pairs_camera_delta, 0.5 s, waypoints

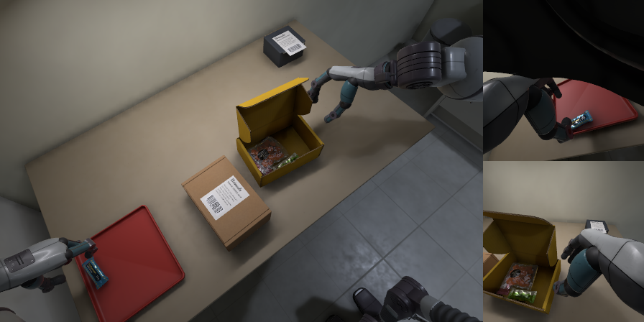R 231 -157 774, -40 62 67, -44 -77 45, 61, tips 22 17 153, 30 99 155, 6 99 155. L -396 252 638, 7 44 90, -70 66 -27, 35, tips 23 -20 140, 23 -97 141, 9 -54 93. Base. Camera 776, -4 -45 -89

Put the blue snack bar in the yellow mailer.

R: position x=+0 y=+0 z=+0 rotation rx=+0.0 ry=-0.1 rz=+0.0 grip=+1 thumb thumb_x=+0 thumb_y=+0 thumb_z=+0 index index_x=+0 index_y=+0 index_z=+1 middle middle_x=+0 middle_y=-1 middle_z=+0 | L: position x=+2 y=+42 z=+80 rotation rx=-0.9 ry=-0.6 rz=+0.5 thumb thumb_x=+0 thumb_y=+0 thumb_z=+0 index index_x=+0 index_y=+0 index_z=+0 middle middle_x=+0 middle_y=+0 middle_z=+0 | base forward=+0 left=+0 turn_left=+0.0
